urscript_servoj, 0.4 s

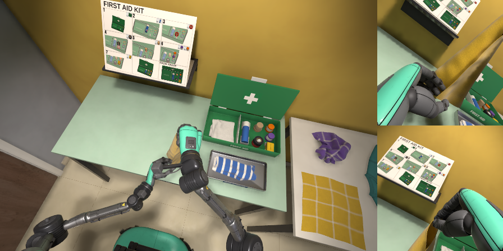R joints 66 32 -37 116 32 -75 51, 573 -56 402, 48 34 -81, 84 7 53, 0, tips 16 42 124, 17 52 126, 4 46 125, -13 47 122, -28 49 109. L joints 27 30 -58 112 -43 -44 152, 520 -34 155, 57 -80 -20, -82 -55 -15, 15, tips 15 -31 125, 21 -63 125, 4 -60 125, -13 -63 122, -28 -65 109. Torso joints 271. Base. Camera 272 -130 1019, 48 7 -87, 24 -97 5
servoj([1.1538, 0.5595, -0.6446, 2.0219, 0.5588, -1.3175, 0.8815]) # right
rq_move(255) # right
set_thumb([0.016, 0.042, 0.124]) # right
set_index([0.017, 0.052, 0.126]) # right
set_middle([0.004, 0.046, 0.125]) # right
set_ring([-0.013, 0.047, 0.122]) # right
set_little([-0.028, 0.049, 0.109]) # right
servoj([0.4655, 0.5241, -1.0038, 1.9597, -0.7470, -0.7715, 2.6493]) # left
rq_move(214) # left
set_thumb([0.015, -0.031, 0.125]) # left
set_index([0.021, -0.063, 0.125]) # left
set_middle([0.004, -0.060, 0.125]) # left
set_ring([-0.013, -0.063, 0.122]) # left
set_little([-0.028, -0.065, 0.109]) # left
set_torso([0.271])
set_base([0.000, 0.000, 0.0000])

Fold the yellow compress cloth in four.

set_thumb([0.018, 0.069, 0.112]) # right
set_index([0.020, 0.035, 0.119]) # right
set_middle([0.005, 0.040, 0.121]) # right
set_little([-0.028, 0.050, 0.109]) # right
rq_move(252) # left
set_thumb([0.015, -0.038, 0.125]) # left
set_index([0.021, -0.054, 0.126]) # left
set_middle([0.004, -0.053, 0.125]) # left
set_ring([-0.013, -0.055, 0.122]) # left
set_little([-0.028, -0.057, 0.109]) # left
